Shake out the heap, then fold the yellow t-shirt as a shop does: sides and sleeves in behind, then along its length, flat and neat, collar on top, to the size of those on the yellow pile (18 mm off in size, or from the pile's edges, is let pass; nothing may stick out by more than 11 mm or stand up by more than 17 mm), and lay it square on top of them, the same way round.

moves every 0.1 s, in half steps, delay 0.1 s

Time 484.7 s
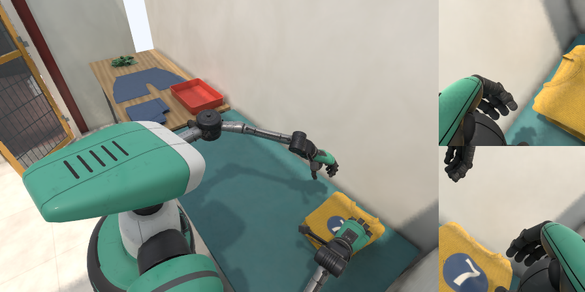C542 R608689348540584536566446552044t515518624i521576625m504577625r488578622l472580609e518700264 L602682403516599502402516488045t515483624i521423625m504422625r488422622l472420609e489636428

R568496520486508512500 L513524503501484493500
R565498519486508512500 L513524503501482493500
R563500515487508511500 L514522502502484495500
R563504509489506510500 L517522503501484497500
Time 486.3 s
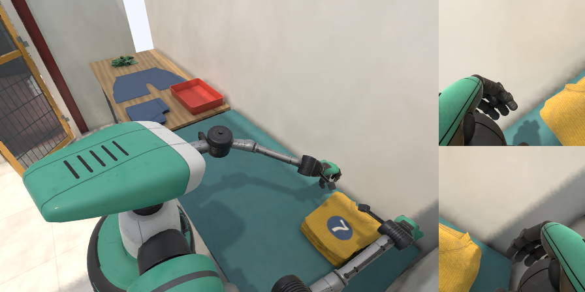C542 R647695348520597512584476549045t515517624i521577625m504577625r488578622l472580609e544671291 L613695406524596512414527457046t515484624i521423625m504422625r488422622l472420609e498645414

R504512503503502496500t500509500i500491500m500491500r500491500l500491500 L504510503501502497500t500491500i500509500m500508500r500509500l500509500
R504518504504502494500t500512500i500488500m500488500r500488500l500488500 L507516505503504496500t500488500i500512500m500511500r500512500l500512500
R505520506504502494500t500511500i500488500m500488500r500488500l500488500 L508520507504504494500t500489500i500512500m500511500r500512500l500512500
R507528505504504491500t500505500i500494500m500495500r500495500l500495500 L510528506503504492500t500499500i500501500m500501500r500505500l500505500
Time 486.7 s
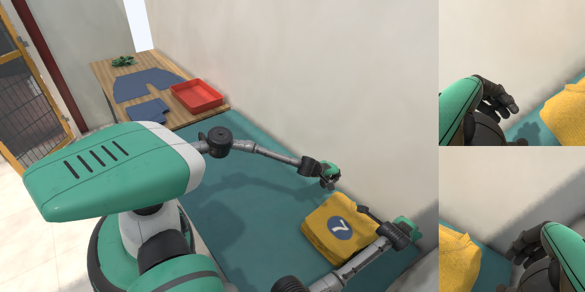C542 R648697349523596513583473548030t515525624i521569626m504569625r488570622l472571609e543672291 L614697406526596512414529459030t515476624i521431625m504430625r488430622l472428609e498646413

R508532507506506490500t500503500i500496500m500496500r500496500l500497500 L511532508504506491500t501487497i500507498m500503499r500504500l500504500e502512495
R508534507506504490500t500499500m500499500 L510534506504506491500t500497500i500503500m500504500
R506534504504504491500t500508498i500494498m500497499 L510534506503504492500m500504500
R505534502t500501500i500499500m500499500 L506536504i500498501m500499501
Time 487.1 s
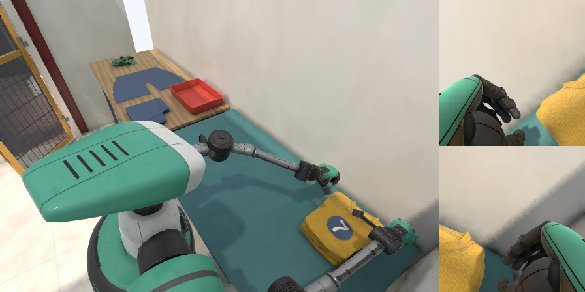C542 R650703350530594516583466544017t515530624i521562626m504562625r488563622l472565609e542676291 L617703408533594514414535463013t516465623i521439624m504436625r488437622l472436609e498649412

R504534503t500505499i500498499m500499499 L506534504t501487496i499507498m500503499
R504530503t501511497i500495499m500497499 L505532502t500500501i500501500m500502500
R502526504t500499500i500502500m500500501 L503528501t500495498i500503499m500502499
R501518502t499496502i500504501m500501501 L500520500t499507502i500496501m500500501
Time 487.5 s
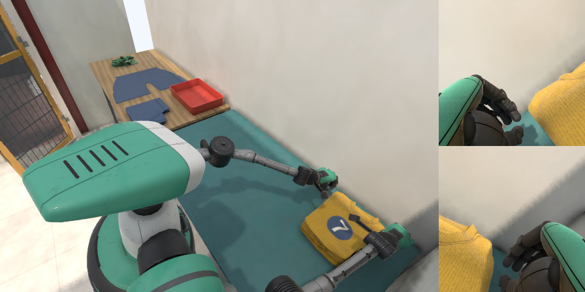C542 R651710351532593517583464543007t516537623i521557624m504561624r488562622l472564609e541676293 L619710409534593514414537464006t516461623i521442624m504439625r488438622l472436609e499654409

R500514500t499493502 L500514500i500497501
L500510500
R500504500
hold
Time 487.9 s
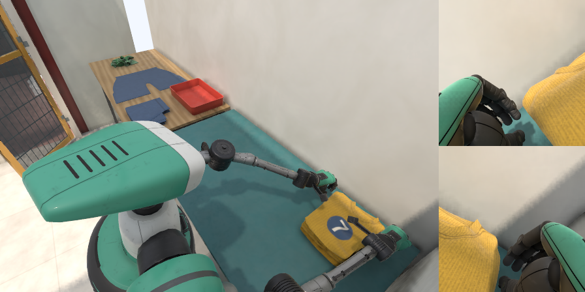C542 R651713351532593517583464543014t515533624i521561625m504561625r488562622l472564609e541676294 L619713409534593514414537464014t515467624i521439626m504438626r488438622l472436609e499656407

hold
hold
R498502501 L502500499
R497502504
R496502506 L502502495
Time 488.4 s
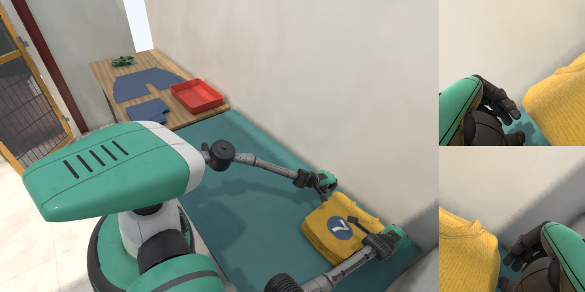C542 R651713351532593517583464543014t515532624i521561625m504561625r488562622l472564609e541676294 L619713409534593514414537464014t515468624i521438626m504438626r488438622l472436609e500656406

R495500507 L504502494
R493502508 L504502494
R493502508 L504502494
R496502509 L504502494
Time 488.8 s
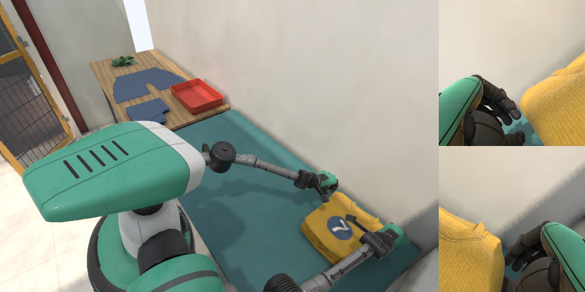C542 R650713353532593517583464543014t515532624i521561625m504561625r488562622l472564609e540677294 L620713407534593514414537464014t515468624i521438626m504438626r488438622l472436609e500656405

R496500509 L505500493
R494500510 L505500493
R493502508 L504502494
R493502508 L504502494
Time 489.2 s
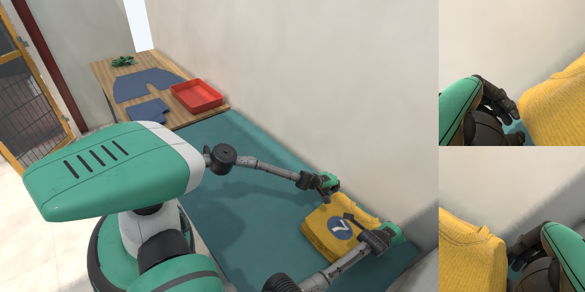C542 R649713355532593517583464543014t515532624i521561625m504561625r488562622l472564609e540678295 L621713406534593514414537464014t515468624i521438626m504438626r488438622l472436609e501657402

R495502507 L504502496502500499500
R496502506 L502502495
R496502506 L501502497e499508498
L502502499
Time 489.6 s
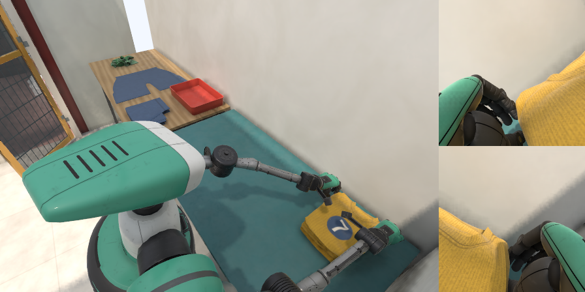C542 R648713356532593517583464543014t515532624i521561625m504561625r488562622l472564609e539678295 L621713405535593515414538465014t515468624i521438626m504439626r488438622l472436609e501657400

hold
hold
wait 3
R498500501
L499500498
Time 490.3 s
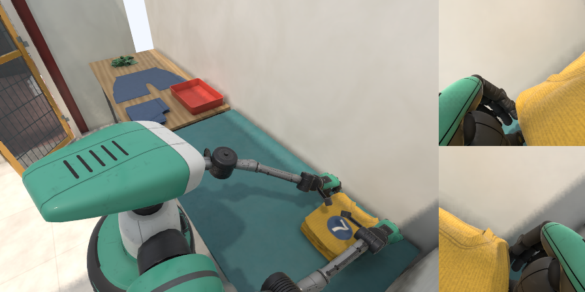C542 R648713357532593517583464543014t515532624i521561625m504561625r488562622l472564609e539678295 L622713405535593515414538464014t515468625i521438626m504438626r488438622l472436609e501658399

R497500504 L501500497
R496498506 L503498496
R495498507t501499501
R496498506 L503498496
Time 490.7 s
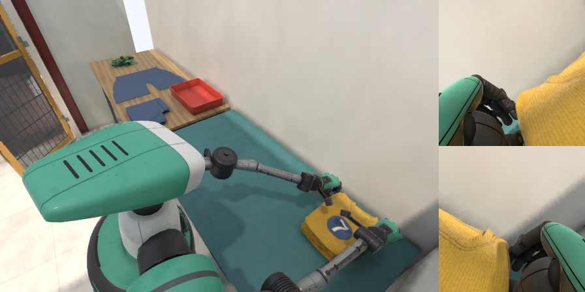C542 R647712357532593517583464543014t514533624i521561625m504561625r488562622l472564609e539679295 L622712404535593515414538464014t515468625i521438626m504438626r488438622l472436609e501658399

R496500506498500501500 L503500496
R496500506 L502500495
R496500504 L502500495
R496500504 Lt501500500
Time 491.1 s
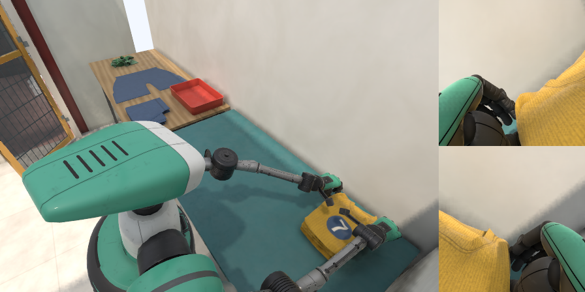C542 R647712358532593516583465543014t513532625i521561625m504561625r488562622l472564609e539679296 L622712403535593515414538464015t514468624i521438626m504439626r488438622l472436609e502658397

R497500504t503500500 L501500497t502499500
Lt503499500
Rt504499500
Lt504499500
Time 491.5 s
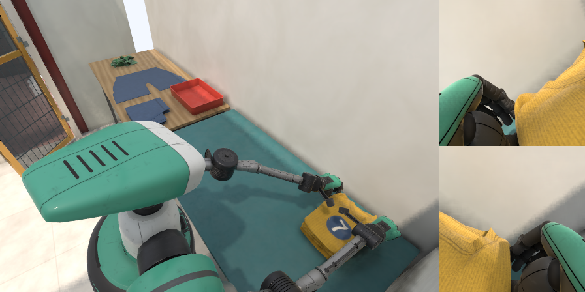C542 R646711359532593516583465544014t514532624i521561625m504561625r488562622l472564609e539679296 L623712403535593515414538465015t514468625i521438626m504438626r488438622l472436609e502658397

Rt505499500
Lt504498500
hold
Rt505500500 Lt504498499
Lt504498499
Lt504498499
hold
Lt504498500
hold
R500504500 L500502500
R501508497 L499506503
R504510494503500501500 L498508505498500501500
R506514490 L496510509
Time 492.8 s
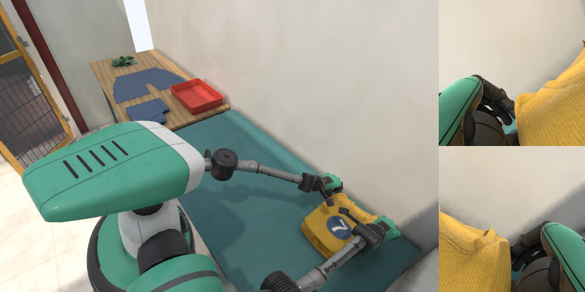C542 R646712359532593516583464544013t516533624i521561625m504561625r488562622l472564609e539679296 L622712403535593515414538465013t516467624i521438626m504439626r488438622l472436609e502658397

R508512489 L494512510
R507510487 L492512511
R506508486t500499501 L491510509t499501500
R508506485t497499500 L489506510t498501500
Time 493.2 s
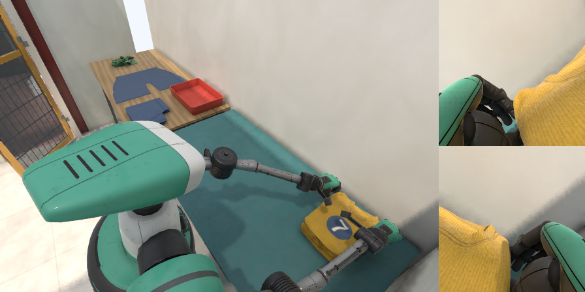C542 R648714357531593517583464543014t519533624i521561625m504561625r488562622l472564609e539678295 L621714405534593514414537464012t518466624i521438626m504438626r488438622l472436609e501659400

R508502485t497500500 L491502509t497502501e489506528
R507500487 L491500509e491504527
R507500487 L491502509t499501500e491500522
R507496487t499500500 L492496511e491494522
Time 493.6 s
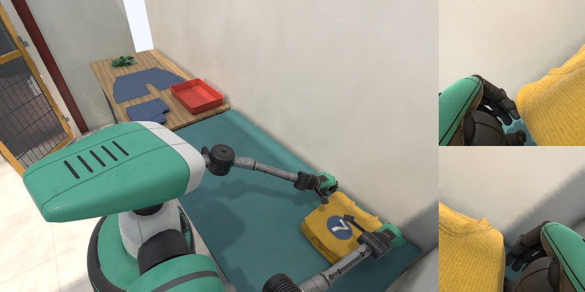C542 R649714353531593517583464543014t516532624i521561625m504561625r488562622l472564609e540678294 L619715407534593514414537464014t516468625i521438626m504439626r488438622l472436609e499660405

R504496487 L493498508
R504498489 L494498505
L497500504
hold
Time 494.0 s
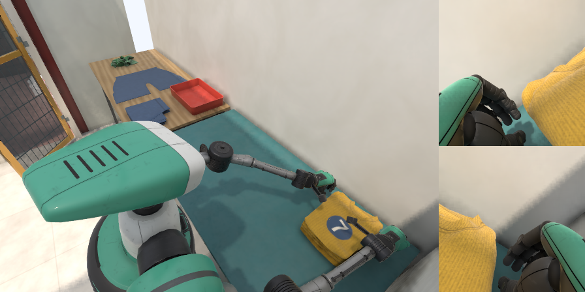C542 R650713351531593517583464543014t515532624i521561625m504561625r488562622l472564609e540677293 L618714409534593514414537464014t516468624i521438626m504439626r488438622l472436609e498659409

hold
hold
R495498498498502501500t500496500i500505500m500505500r500505500l500504500 L500500500
R491496496497502504500t500492500i500508500m500508500r500508500l500507500 L502498499
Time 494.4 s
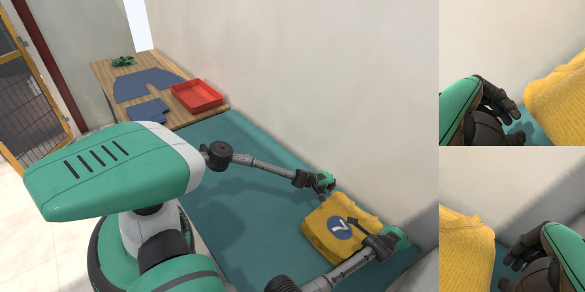C542 R651713351531593517583464543015t515532624i521561625m504562625r488562622l472564609e540677293 L618714409534593514414537464014t515468624i521438626m504439626r488438622l472436609e498659409

R485494492496500509500 L504494496
R480494492494500510500 L508492494
R479492490494502510500 L508492494
R479492490495502512500 L506494495501500497500
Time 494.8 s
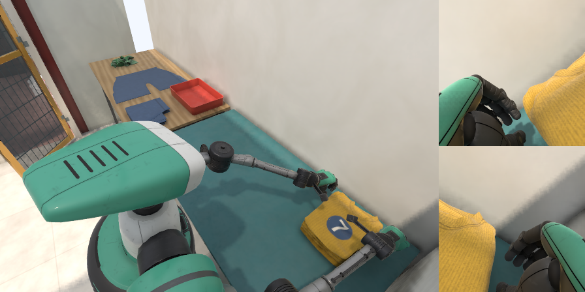C542 R647712349526596513585471544030t515525624i521569625m504569625r488570622l472571609e540679291 L619712408534593514414537464014t515468624i521438626m504439626r488438622l472436609e499658408

R483492493496502509500 L504494496
R488496495496502506500 L504496498
R494500496
hold
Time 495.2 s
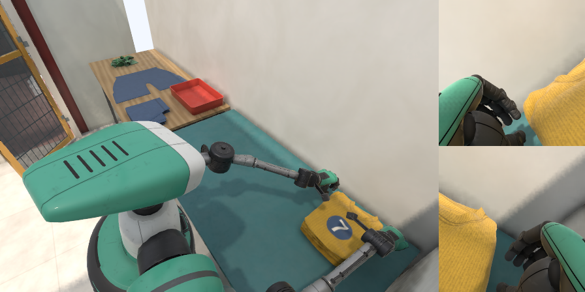C542 R643710347521597510587477543030t515524624i521569625m504569625r487570622l472571609e540680290 L620710407535592514415538465014t515468624i521438626m504439626r488438622l472436609e499658406

L500502500
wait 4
R499502503
hold
hold
hold
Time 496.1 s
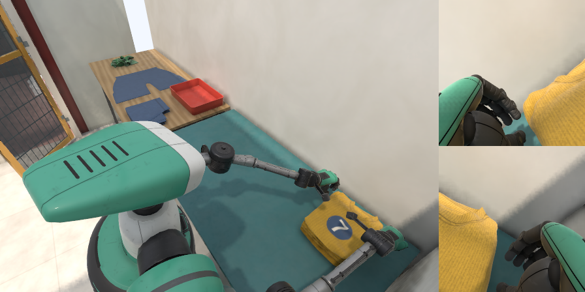C542 R643710348520597510587477543030t515524624i521569625m504569625r487570622l472571609e540680290 L620710407535592514415538464014t515468624i521438626m504439626r488438622l472436609e499658406

hold
R498500501 L501502497
R496500504
R495502507 L502502495
R494502510 L503502496
R494502510 L503502496
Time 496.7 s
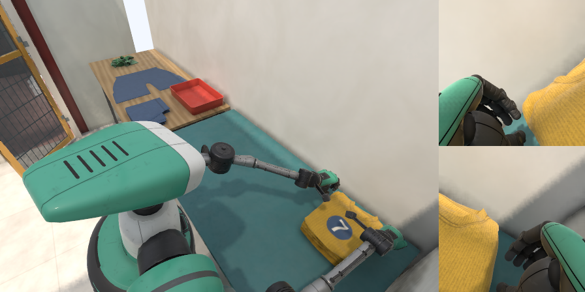C542 R643710349520597510587477543030t515524624i521569625m504569625r487570622l472571609e539680290 L620710407535592514415538464014t515468624i521438626m504439626r488438622l472436609e499658405

R493502508 L502502495501500502500
R495502507 L504502494
R495502507 L504502494
R493502508
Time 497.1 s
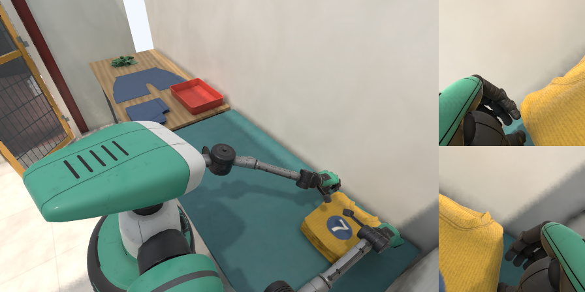C542 R642710350521597510587477543030t515524624i521569625m504569625r487570622l472571609e539680291 L621711406535593515414537465014t515468624i521438626m504439626r488438622l472436609e500658403

R494502510500498500500 L503502496
R494502510 L502502495
R494500510 L504502494
R493502508 L503504496
